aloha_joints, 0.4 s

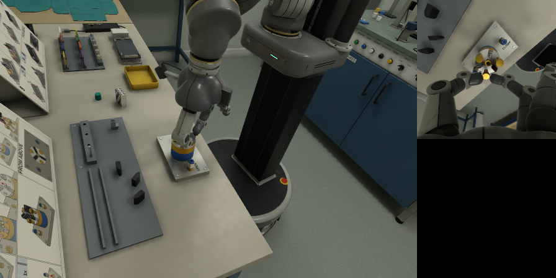R joints -59 40 -44 104 20 59 133, 548 231 936, 0 0 -100, -87 -49 0, 12, tips 0 -19 158, 30 122 159, 0 17 160, -30 125 157. Torso joints 774. Base. Camera 841 601 1357, -51 -55 -66, -81 56 16
[-1.032, 0.701, -0.774, 1.817, 0.348, 1.037, 2.317, 0.08, 0.000, -0.019, 0.158, 0.030, 0.122, 0.159, 0.000, 0.017, 0.160, -0.030, 0.125, 0.157, 0.774, 0.000, 0.000, 0.000]

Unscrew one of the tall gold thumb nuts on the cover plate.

[-0.922, 0.646, -0.621, 1.814, 0.230, 0.984, 1.849, 0.00, 0.000, -0.016, 0.157, 0.030, 0.124, 0.158, 0.000, 0.012, 0.159, -0.030, 0.124, 0.157, 0.774, 0.000, 0.000, 0.000]
